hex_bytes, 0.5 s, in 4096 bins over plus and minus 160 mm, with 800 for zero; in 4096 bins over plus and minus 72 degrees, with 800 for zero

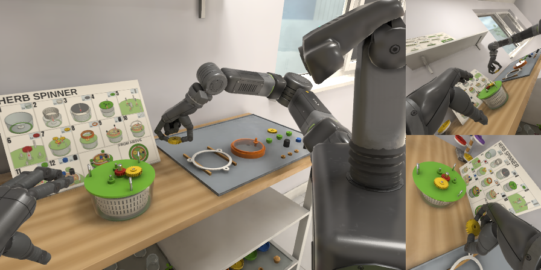R -77 346 725, 0 100 0, -100 0 9, 21, tips 17 22 106, 18 71 108, 6 44 63, -10 43 56, -22 42 50. L -225 287 323, 12 64 76, -10 76 -64, 96, tips 15 12 123, 21 -106 124, 4 -106 125, -13 -107 122, -28 -104 102. Base. Camera 467, 1 40 92, 100 -2 0

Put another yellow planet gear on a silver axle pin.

BF9C7F7A280080A6F0F1E8008008008008008008008008008008008008008008007FE8077FA800800800000800800800800800800800800800800800800800800800800800800
